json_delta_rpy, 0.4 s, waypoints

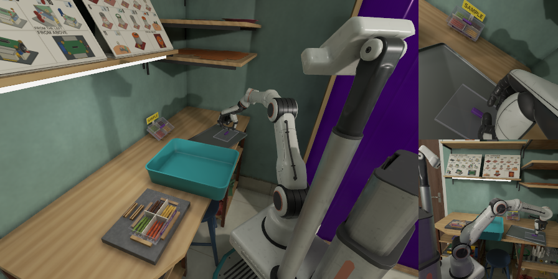R 735 -251 42, 0 1 -100, 93 36 0, 6, tips 24 47 154, 25 86 157, 9 62 106, -14 57 94, -30 56 85. Base. Camera -177 585 652, 69 -52 -49, -58 -81 4

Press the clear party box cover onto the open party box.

{"arm": {"position": {"x": -3.9, "y": 2.3, "z": -8.4}, "thumb": {"thumb_x": 0.0, "thumb_y": -0.3, "thumb_z": 0.5}, "index": {"index_x": -0.1, "index_y": 0.1, "index_z": 0.0}, "middle": {"middle_x": -0.3, "middle_y": 0.2, "middle_z": 0.2}, "ring": {"ring_x": -0.1, "ring_y": 0.1, "ring_z": -0.4}, "little": {"little_x": 0.1, "little_y": -0.8, "little_z": -1.2}}, "base": {"forward": 0.1, "left": -0.2, "turn_left": 0.0}}
